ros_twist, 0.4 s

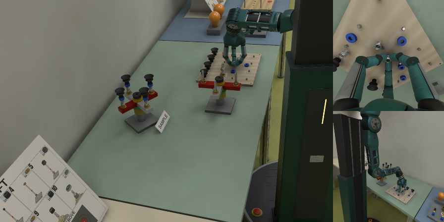R 268 272 34, 0 0 -100, -100 -4 0, 8, tips 0 -13 152, 10 6 152, -11 6 152. Base. Camera -1213 316 877, 79 15 -59, 10 -99 -12

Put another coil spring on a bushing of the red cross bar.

twist: {linear: {x: -0.011, y: -0.001, z: 0.059}, angular: {x: 0.00, y: 0.00, z: 0.02}}
gripper: {position: 0.000}
thumb: {thumb_x: 0.000, thumb_y: 0.000, thumb_z: 0.000}
index: {index_x: 0.000, index_y: 0.000, index_z: 0.000}
middle: {middle_x: 0.000, middle_y: 0.000, middle_z: 0.000}
cmd_vel: {linear: {x: 0.000, y: 0.000}, angular: {z: 0.000}}
